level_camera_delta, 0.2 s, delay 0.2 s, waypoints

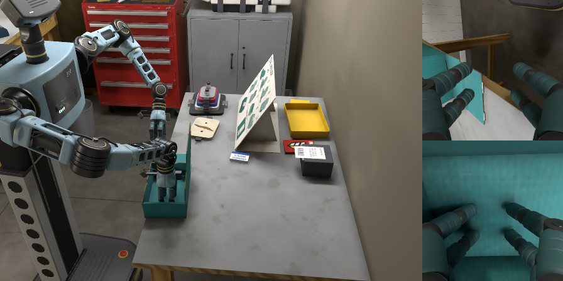R -161 1008 1073, 0 100 0, 4 0 100, 31, tips 18 -24 131, 19 23 131, -19 23 131, -19 -25 131. L -237 997 1411, -2 72 -70, 3 70 72, 46, tips 18 31 131, 19 -31 131, -19 -31 131, -19 31 131. Base. Camera 1826, 0 58 82, 100 1 0

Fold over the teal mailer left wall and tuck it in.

R499509499499500500504t501500501i500504502m500506502r500502500 L500563491489498501499i500500500m500500500r500500500 B500500500
